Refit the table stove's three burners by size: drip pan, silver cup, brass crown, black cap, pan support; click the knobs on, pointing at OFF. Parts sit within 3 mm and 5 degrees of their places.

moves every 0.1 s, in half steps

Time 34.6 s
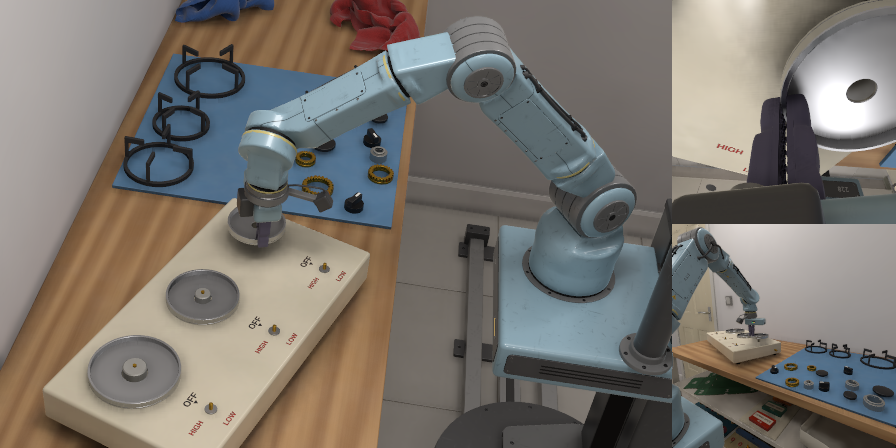C540 R495788576499600501477499597002e566696580

R503532492
R500528500
R499518502
hold
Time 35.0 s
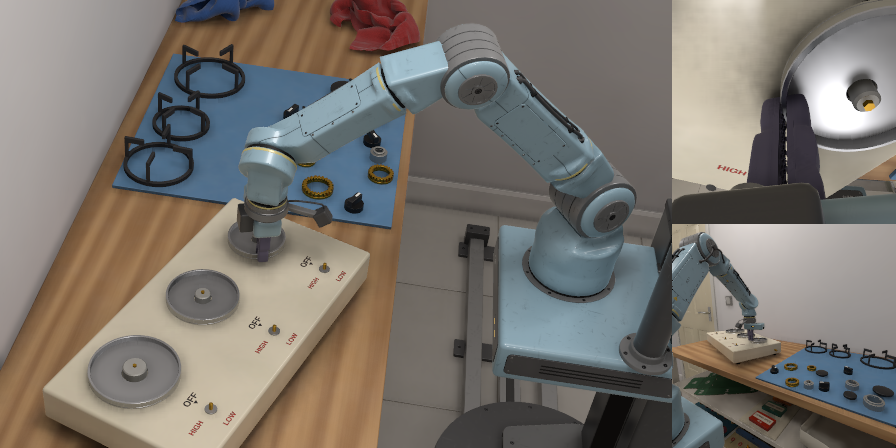C540 R495794575499600501477499597002e564699579

R500502500
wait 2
R500502500499500502510
R500502500499500502508
R500504500500500500500
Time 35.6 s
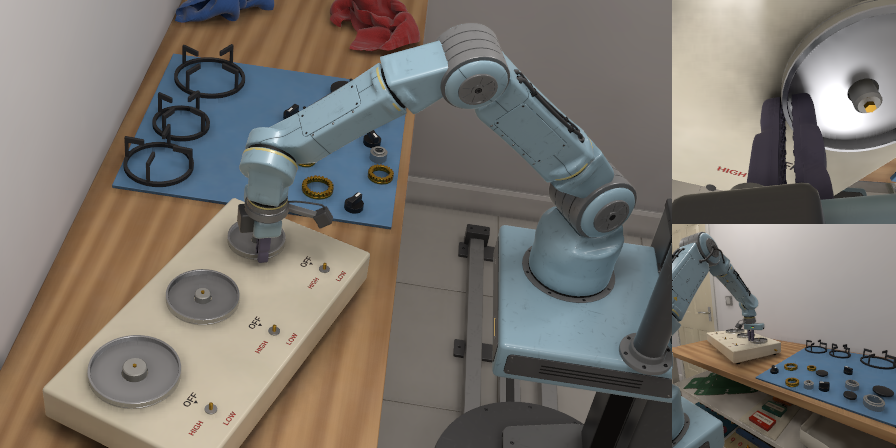C540 R495794575499600500477500597011e565698579

hold
R500500500
R500496496
R500484496
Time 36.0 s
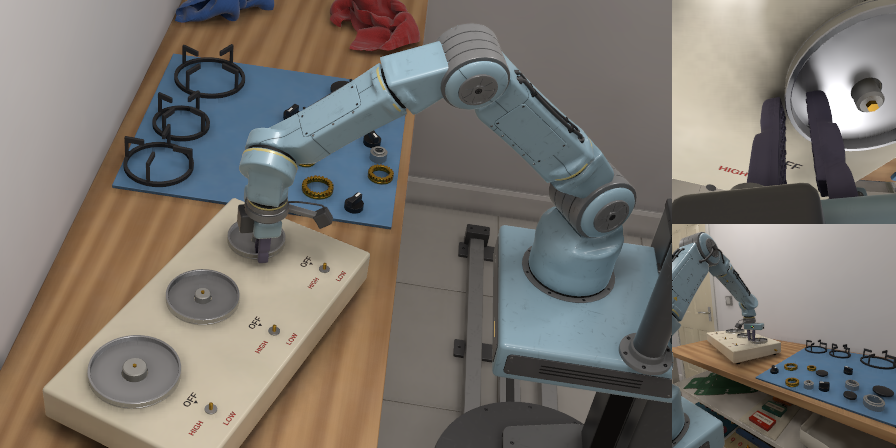C540 R495793574499600500477499597014e565698579

R502468497
R508466517
R521474549
R531484577500498500540
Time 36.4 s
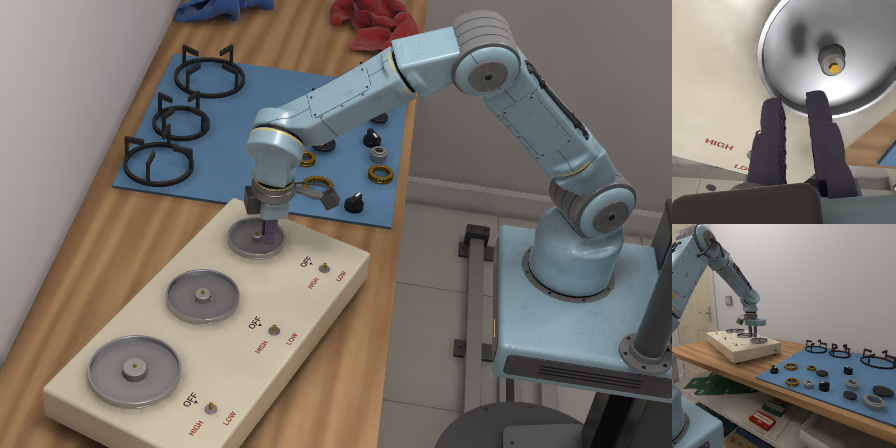C540 R498787581499600500477499597014e568694582

R539492591500498500540
R542500601500498500540
R542504601500496500539
R544506602501496498500e518482542
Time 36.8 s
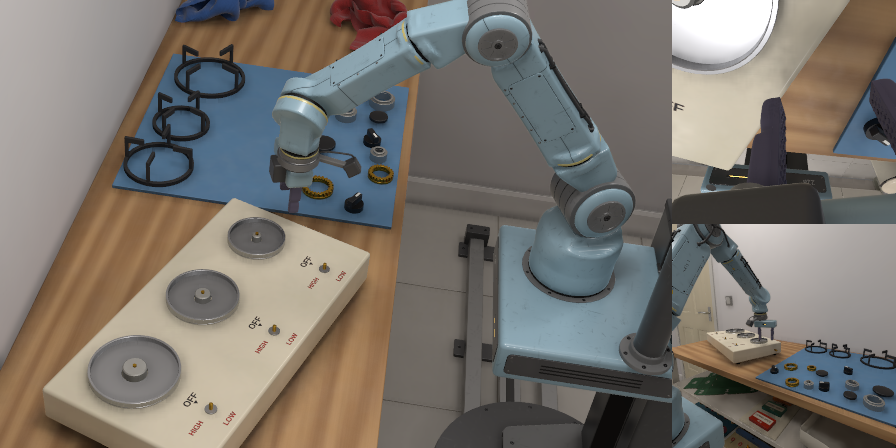C540 R508787602499600500474500597058e573688593

R542506601501496498500
R542508598500496500500
R542508601500496500500
R542508601500496500500
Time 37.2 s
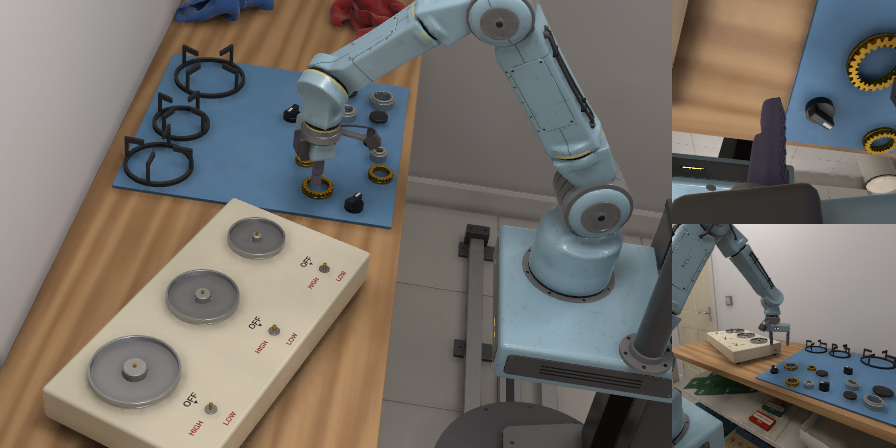C540 R517789624499600500471500596063e577685603

R542510601500496500500
R541510600500496500500
R542510601501496498500
R541510600503496499500
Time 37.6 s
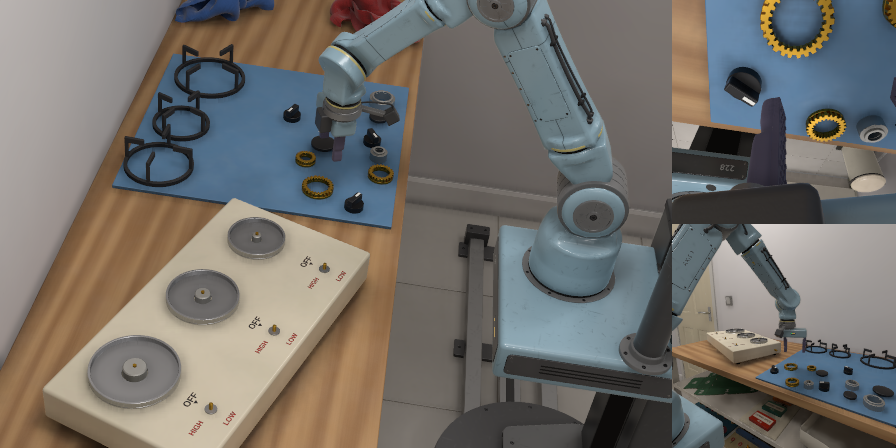C540 R526791645499600500468500595063e579684614

R541510600502496501500
R544512602500496500500
R543512599500496500500
R541512600e501512550
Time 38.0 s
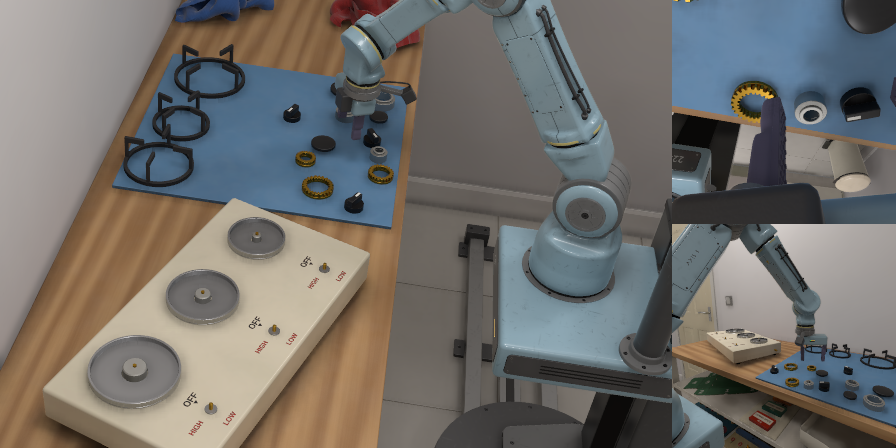C540 R536793667499600500465500594063e581686626

R542512601501496498500
R542514598501496498500
R544516602500496500500
R542514598
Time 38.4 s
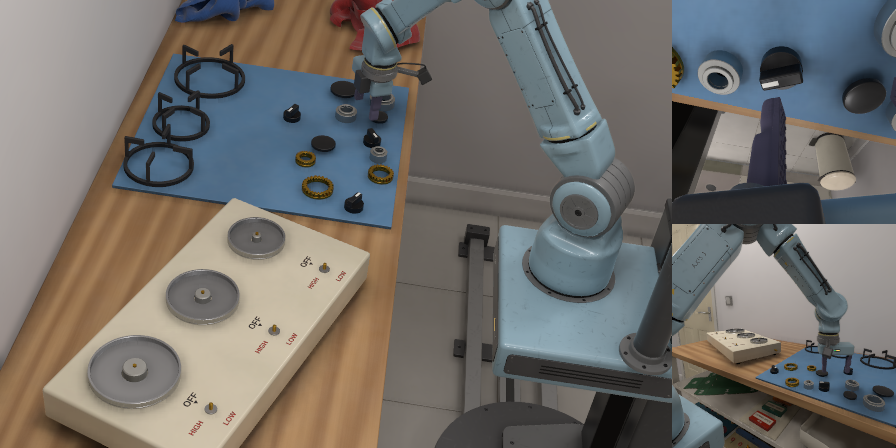C540 R545797689499600499463500593063e581690639

R542516598502496501500
R542516598
R540518597500498500500
R534520581500498500500
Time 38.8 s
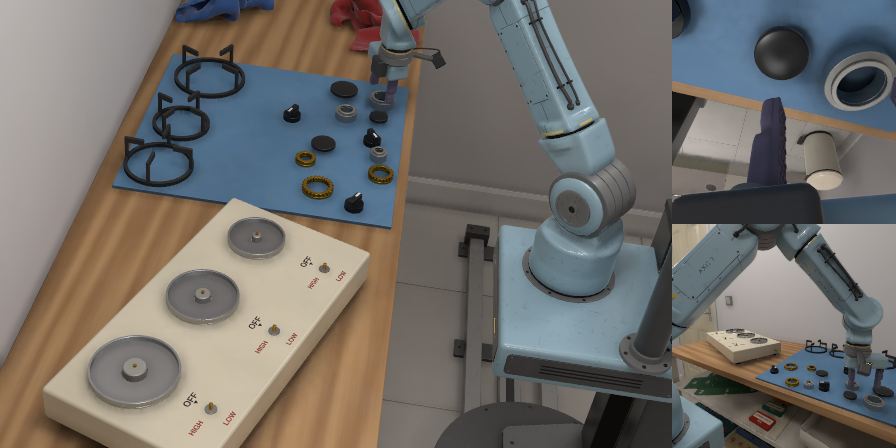C540 R554800710499600500461500592063e584695653

R527520562
R515512536
R506506513
hold
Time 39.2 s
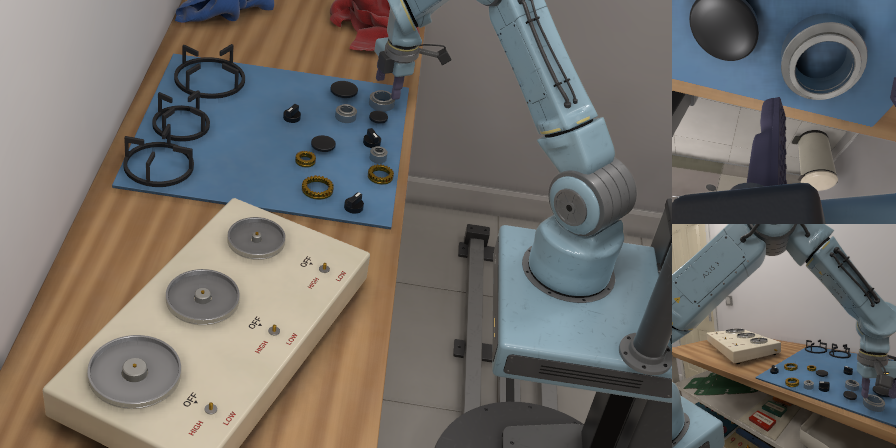C540 R557803716499600500460500592063e585699660

hold
hold
R492506495
R483514489
R485526490
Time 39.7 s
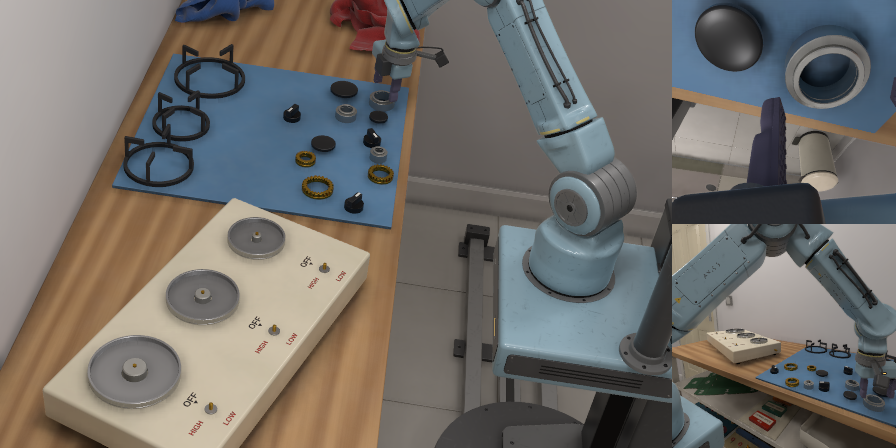C540 R555804715499600500460500592063e584700659

R495532497
R500528500
R500520500500500500495
R498510503
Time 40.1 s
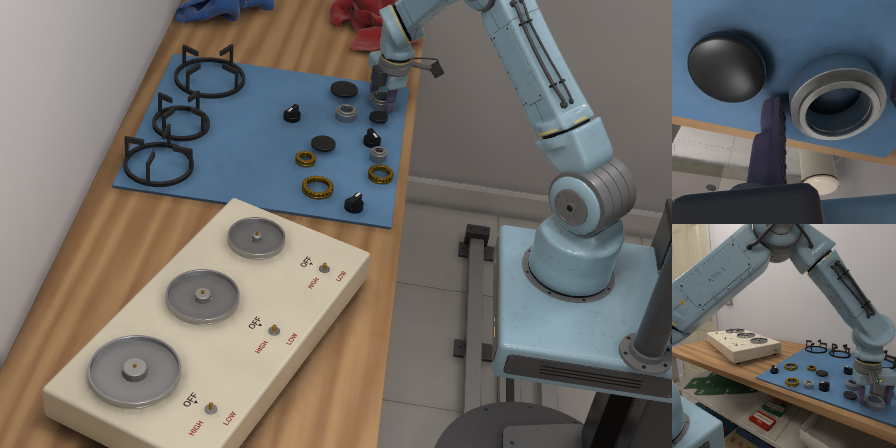C540 R554810715499600500460500592060e582703661

R498502506
hold
hold
R500500500500500500493
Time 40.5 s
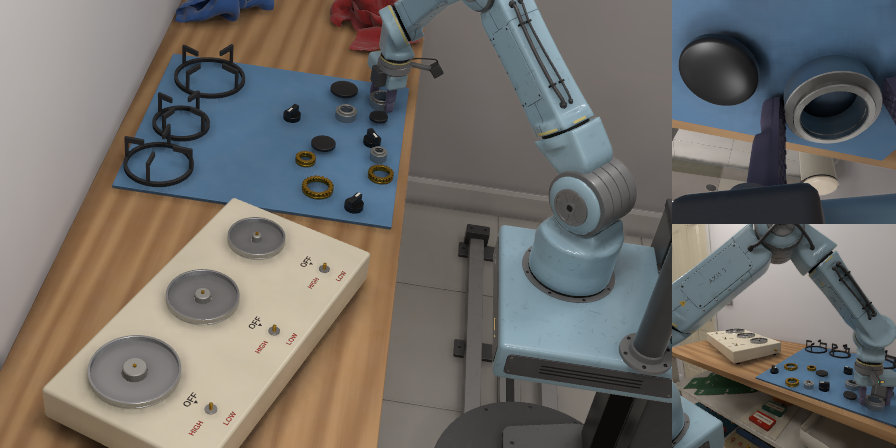C540 R554810715499600500460500592058e582704662

hold
hold
R498500499500500500495
hold
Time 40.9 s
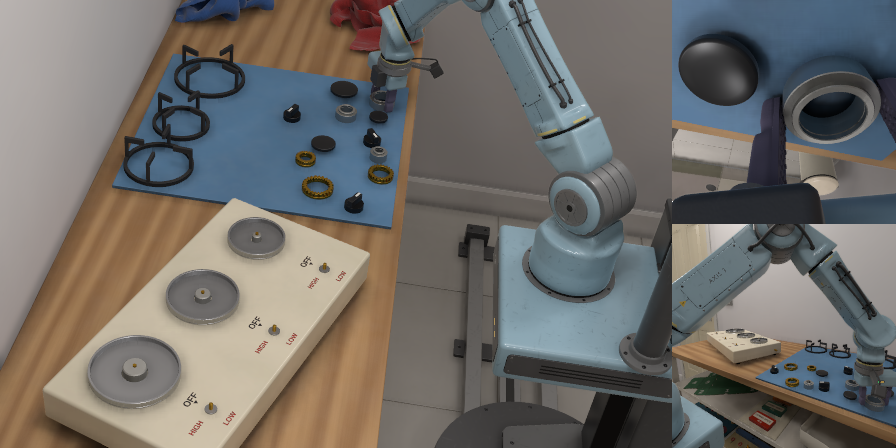C540 R554810715499600500460500592053e582704662

R500500500
R500496500
R499480497
R495464490
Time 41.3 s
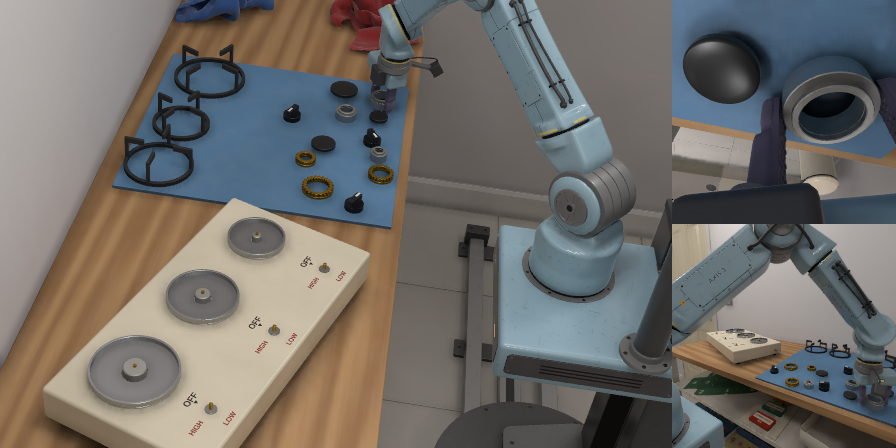C540 R554809715499600500460500592053e582703661

R479456463
R463456431501496498500e487464439
R452464412501494498500e482466432
R448470407500494500500e485470434
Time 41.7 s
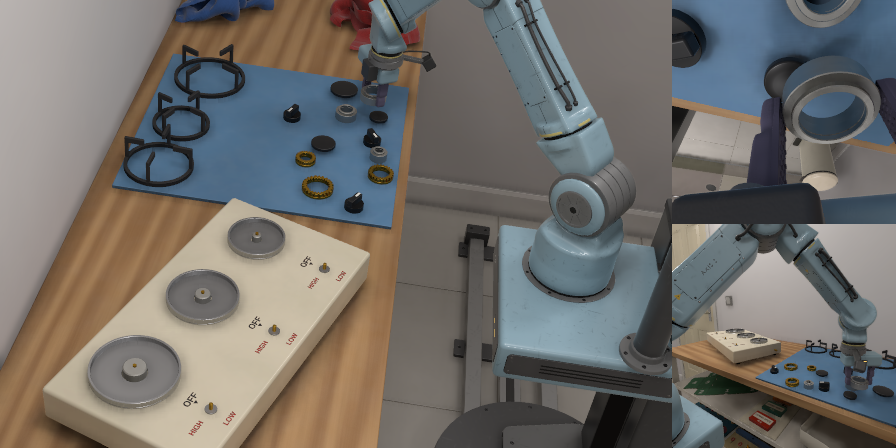C540 R547800702499600500458499591053e581695650

R446476406
R445478403500494500500
R447482402500492500500
R447482404499494502500
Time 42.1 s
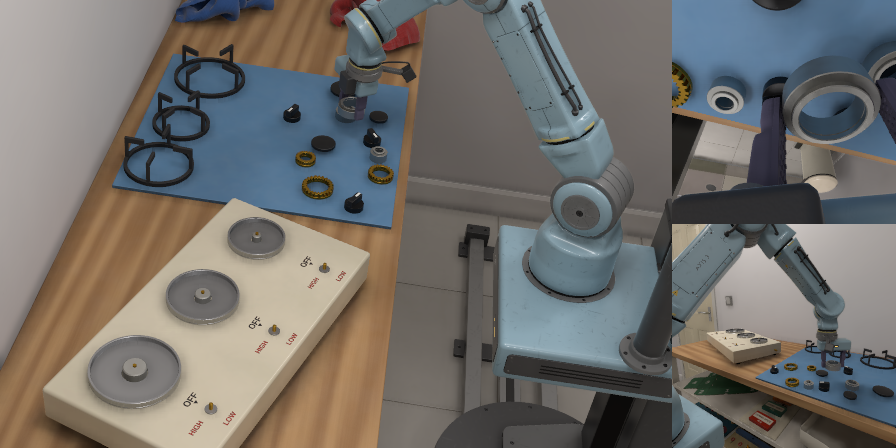C540 R535795681499600501454499589053e578690636

R447484404498494499500
R447484404498494499500
R447486404500494500500
R447486404500494500500
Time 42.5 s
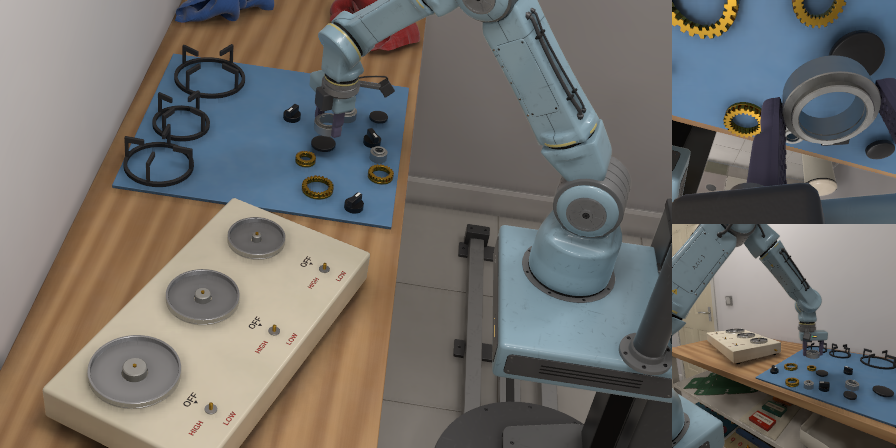C540 R524792661499600500451500587053e576688625

R444486402500492500500
R445486401499492502500
R448486403499494502500
R445486403500494500500
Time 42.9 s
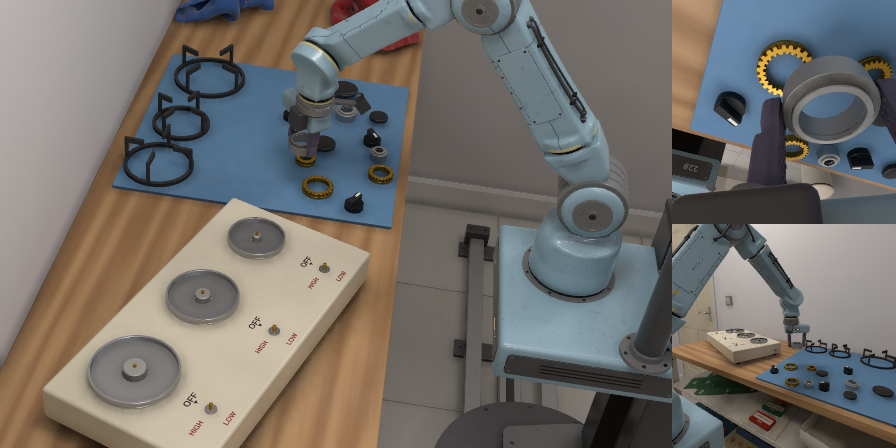C540 R512788640499600500446499584053e573688615

R445490403500492500500e477512447
R445490401500492500500
R447488402500494500500
R447490404500494500500
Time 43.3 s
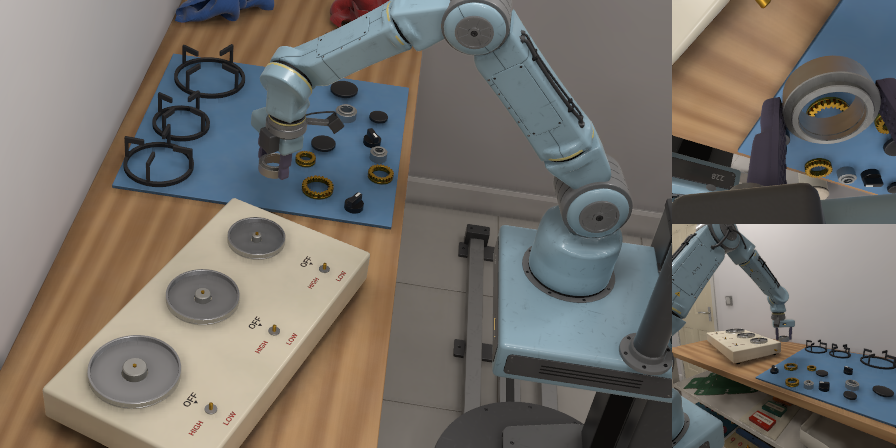C540 R500786618499600500442499581053e568691604

R447490404500492500500
R445490403499492502500
R447490404499494502500
R447492404500494500500
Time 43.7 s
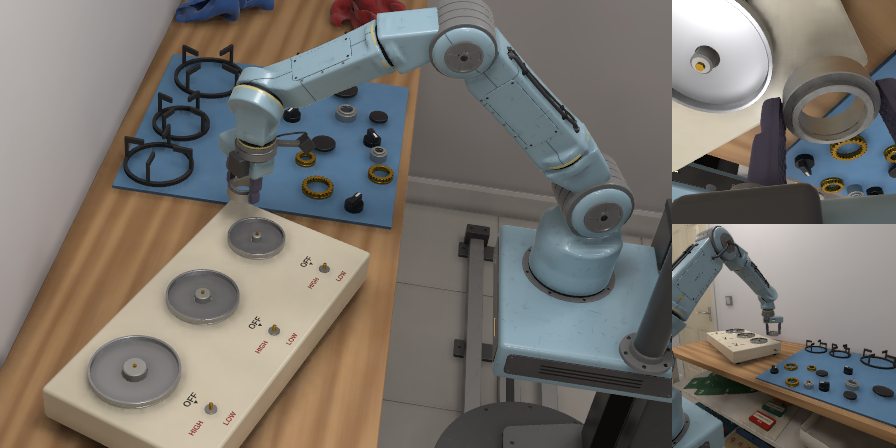C540 R488784598499600500437499578053e562697595

R447492402500494500500
R447494404500494500500
R447494404500494500500
R447494404500494500500
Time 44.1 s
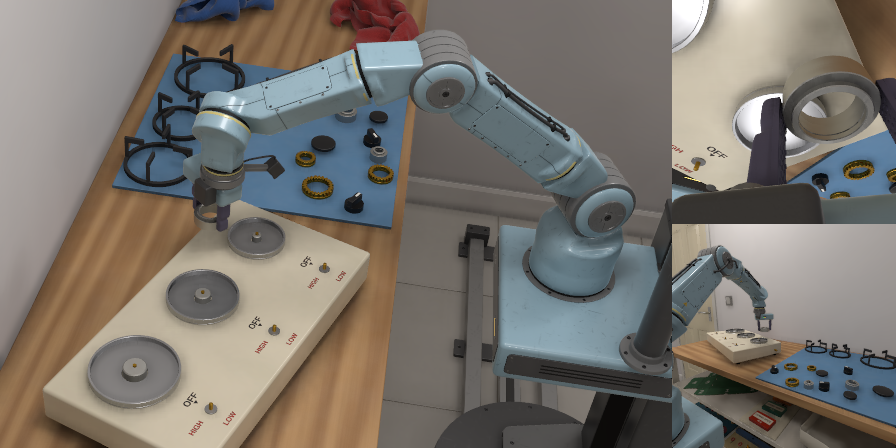C540 R476782576499600501434499575053e554708585

R452494412499496502500
R456496420499496502500
R463498431
R468500446
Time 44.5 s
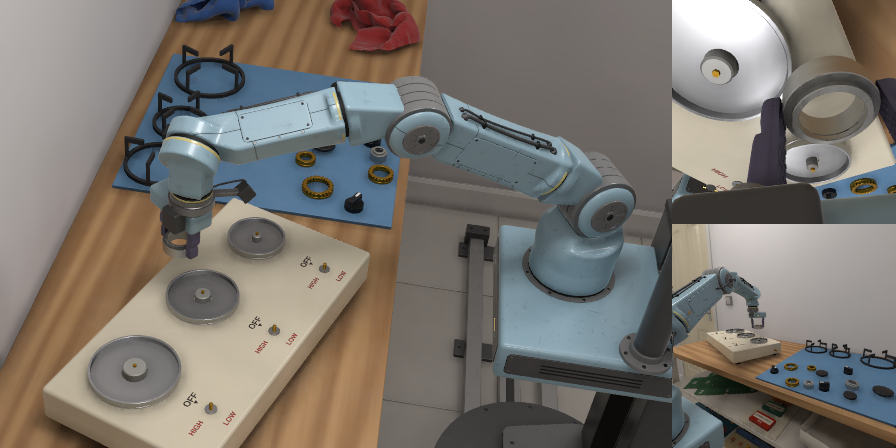C540 R466782559499600500432499573053e546723577

R479498465
R493500486
hold
hold
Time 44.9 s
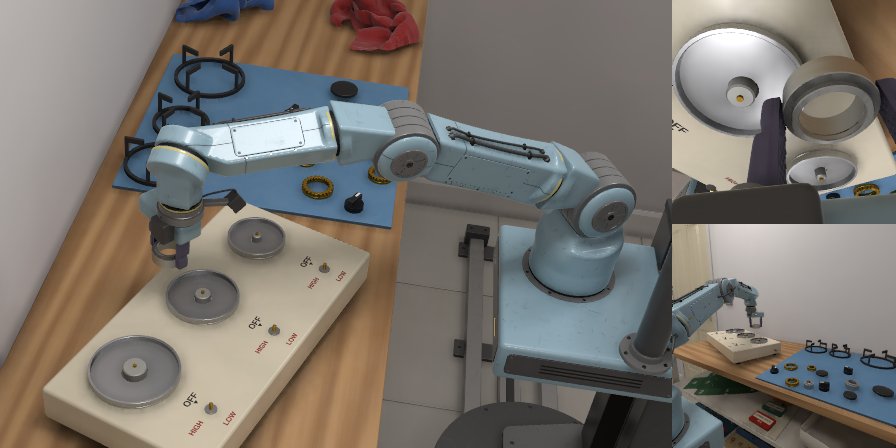C540 R464782554499600500432499573053e543730575

hold
B500505500
B500515500
R499500497 B500528500
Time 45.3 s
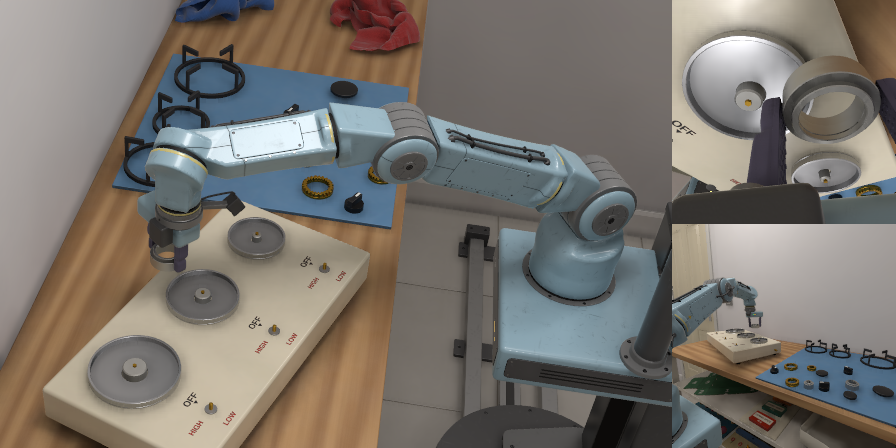C540 R463781551499600500432499573053e543730572

B500540500
B500549500
B500556499
B500559499
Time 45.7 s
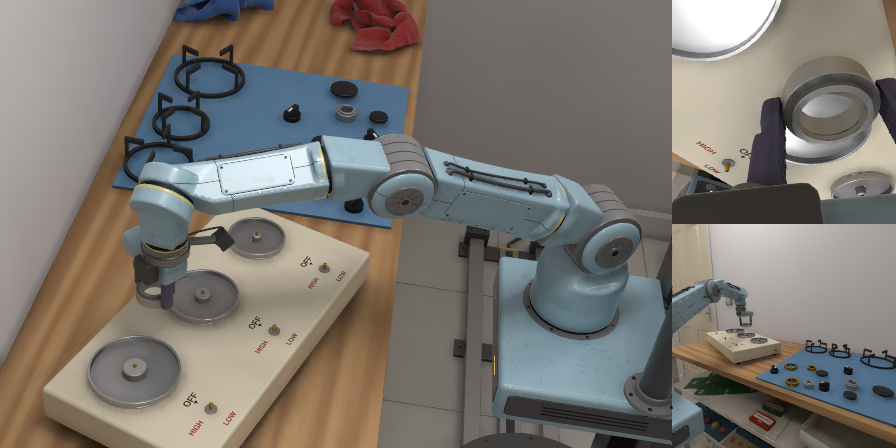C540 R460782528499600500432499573053e541730552

B500558500
B500552500
B500544500
B500534500
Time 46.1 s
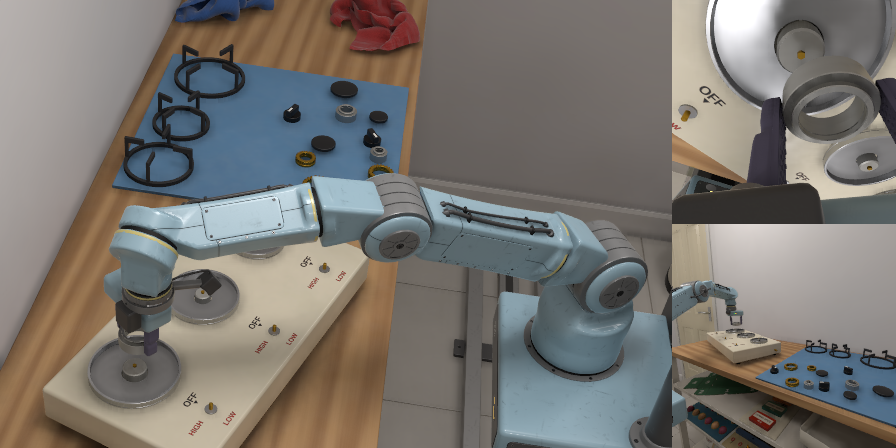C540 R458782506499600500432499573053e538730529

B500521500
hold
hold
hold
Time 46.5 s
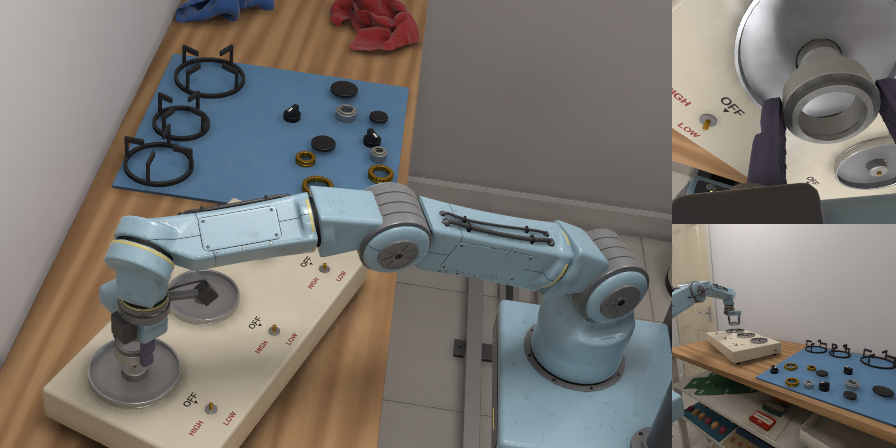C540 R457782504499600500432499573053e537730523

hold
hold
hold
R501506503
R501514503
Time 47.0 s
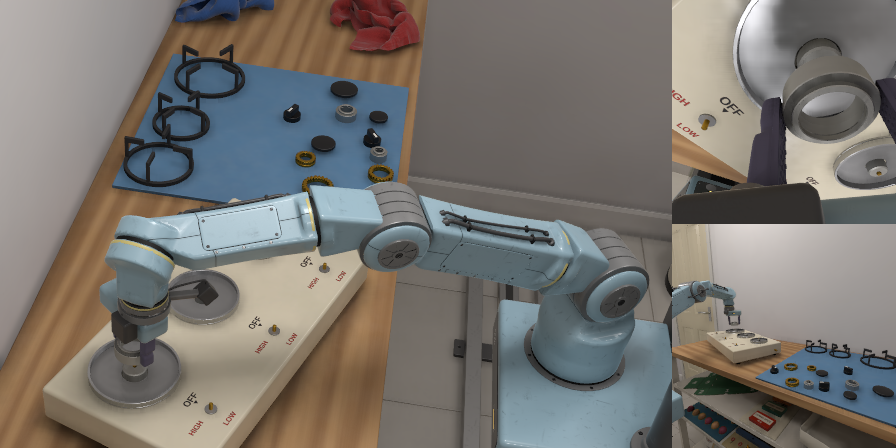C540 R457782504499600500432499573053e537730524

R501520503
R500520500
R500512500
hold
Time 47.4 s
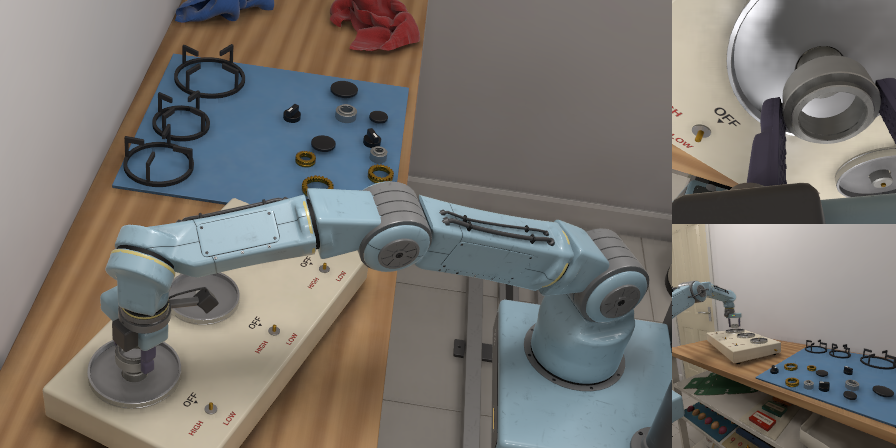C540 R457786504499600500432499573053e537730524

hold
hold
hold
R501500503
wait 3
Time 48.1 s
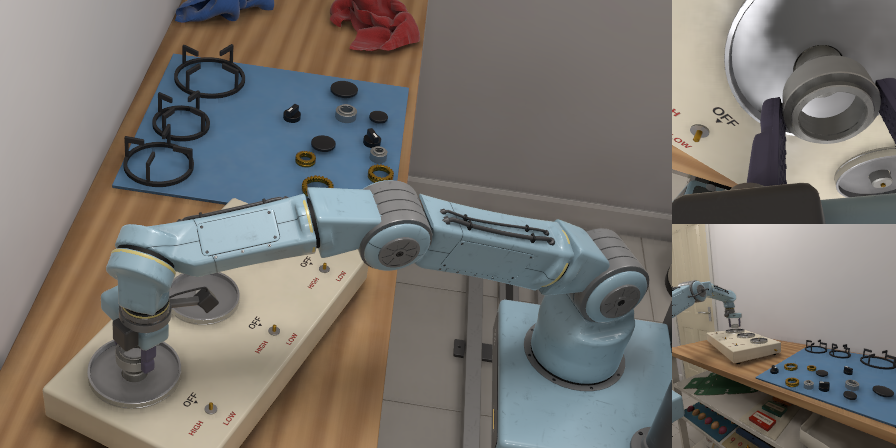C540 R457786504499600500432499573053e537729524

R500510500
R500522500
R500528500
R500526500
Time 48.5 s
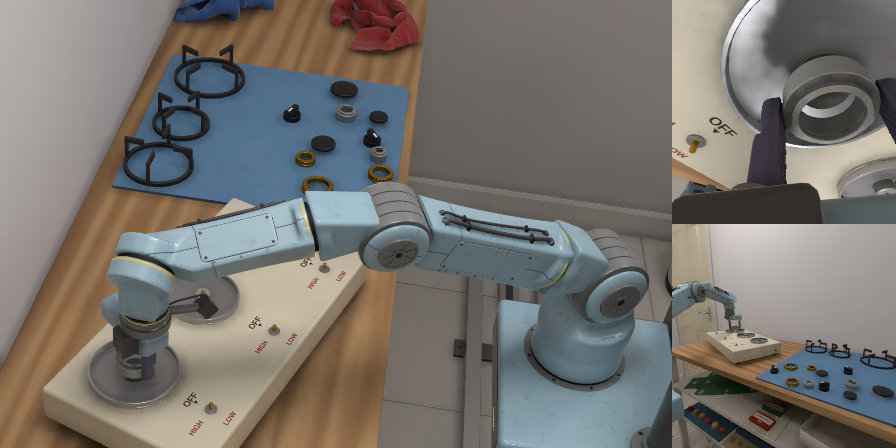C540 R458790504499600500432499573053e537730524

R499522502
R499518502
R500508500
hold
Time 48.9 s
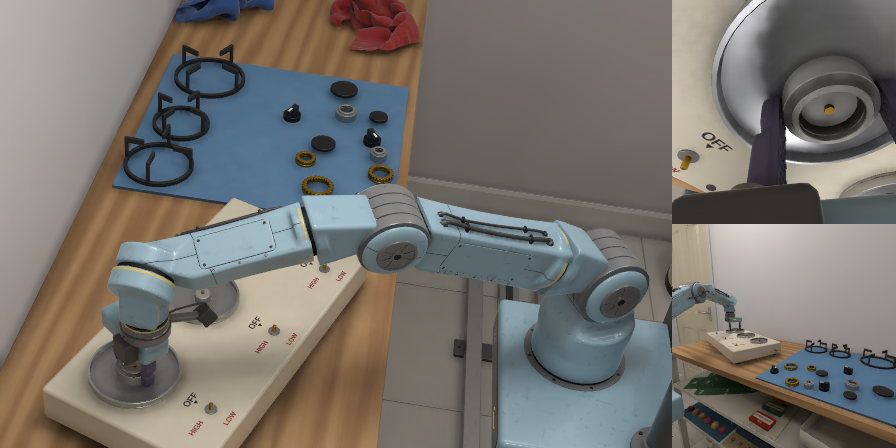C540 R457793504499600500432499573053e537731524

hold
R500502500500500500510
R500502500500500500509
hold
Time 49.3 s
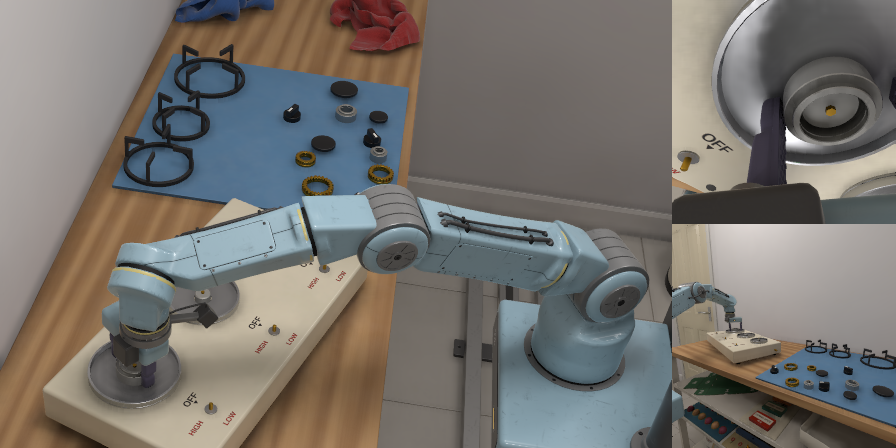C540 R457793504499600500432499573062e537731524

hold
R501498498
R502494497
R505482496
R503466499
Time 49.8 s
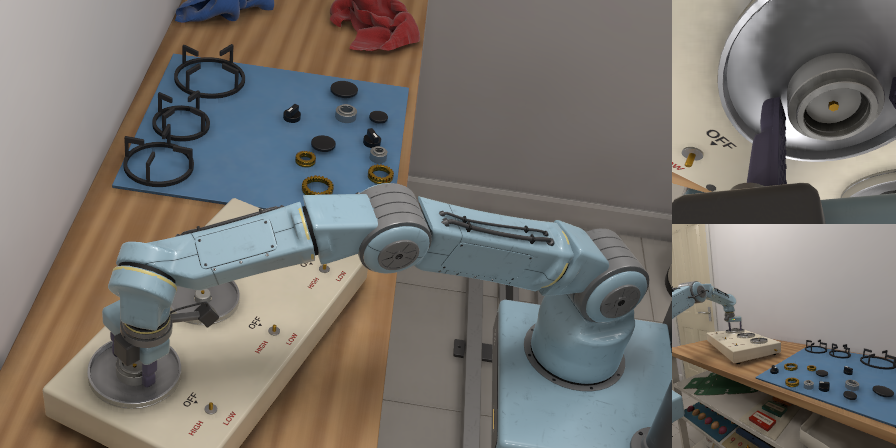C540 R458792504499600500432499573062e537730523

R507454514
R516454541500502500500
R527462569500504500491
R534476588500506500500
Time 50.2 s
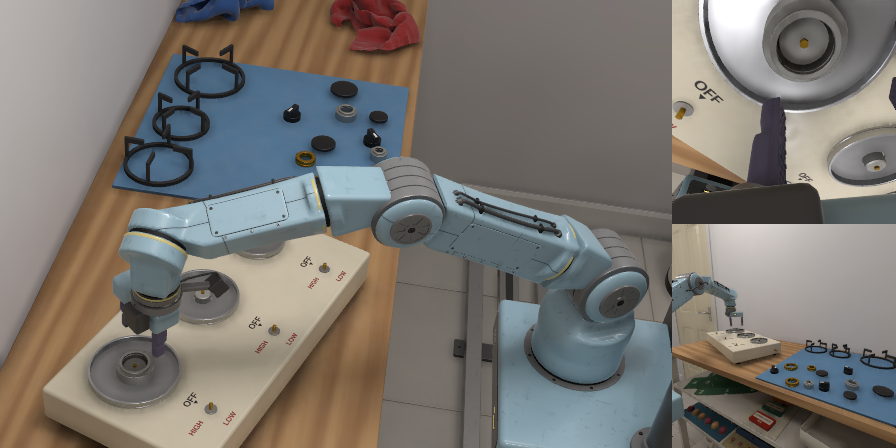C540 R461782512499600500433499574060e541719528

R537488598500508500500
R540494601500510500500
R540498601500510500500
R539500603500510500500
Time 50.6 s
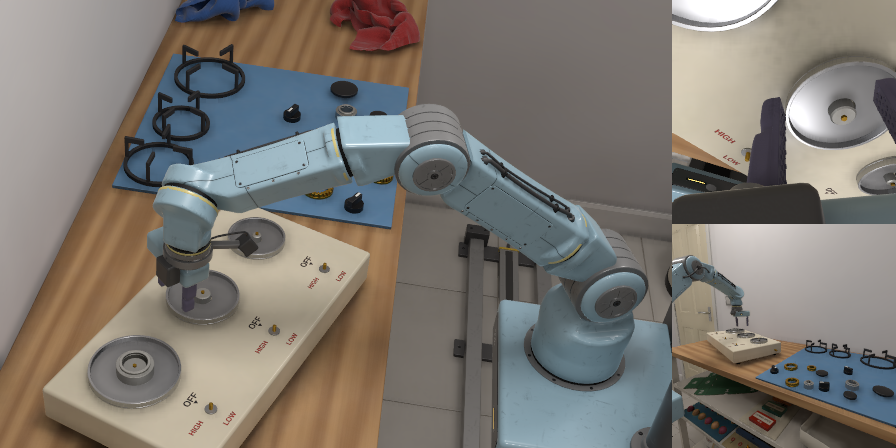C540 R470781534498600500438499578053e549705539

R540502601501510498500
R540504601501510498500
R538506600500510500500
R538506600500512500500
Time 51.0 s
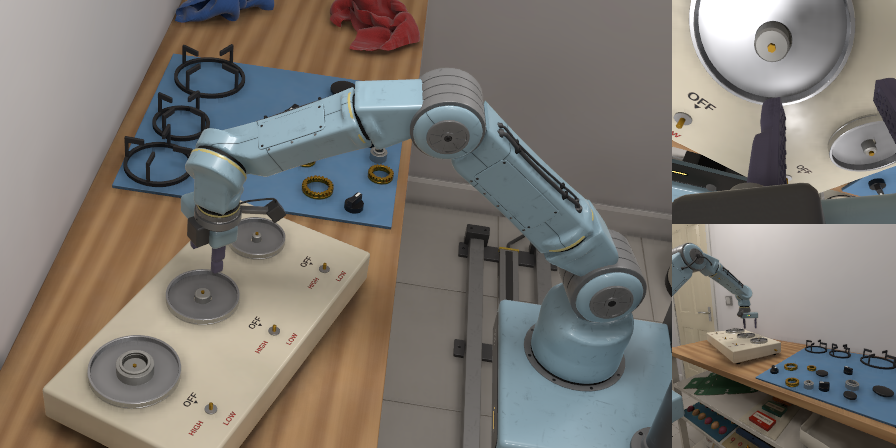C540 R479782556499600500444499583053e554698549

R539506599500512500500e518482538
R541508600500510500500e517486537
R540508601500510500500
R539510603500512500500
